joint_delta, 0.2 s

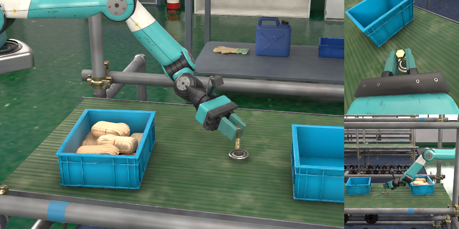R joints 35 79 69 45 -21 -140, 656 -624 74, 16 -92 -37, -99 -17 -1, 20. Torso joints 699. Camera -175 -1666 698, 48 78 -40, 85 -53 -2

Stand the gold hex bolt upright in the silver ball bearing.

R503520477494497505480
